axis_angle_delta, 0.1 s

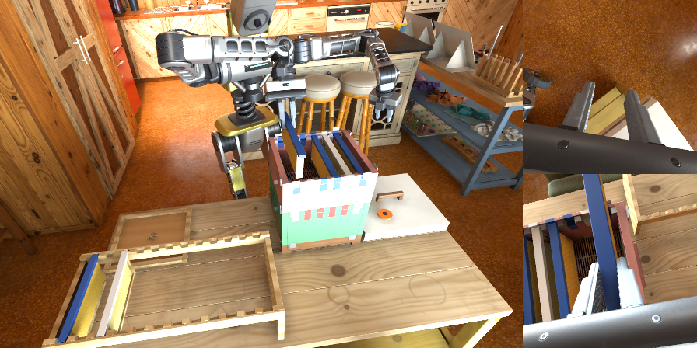R 467 -90 416, 51 -19 -84, -33 -94 1, 18. L 350 444 246, -12 33 -94, 94 35 1, 36. Base. Camera 1100 -482 821, -71 34 -62, 46 89 -4

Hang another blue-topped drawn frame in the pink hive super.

right position: -0.9 5.1 -0.3; rotation: 0.62 -0.53 0.58 0.2; gripper: 0.0
left position: 0.0 0.0 0.0
base: 0.0 0.0 0.0
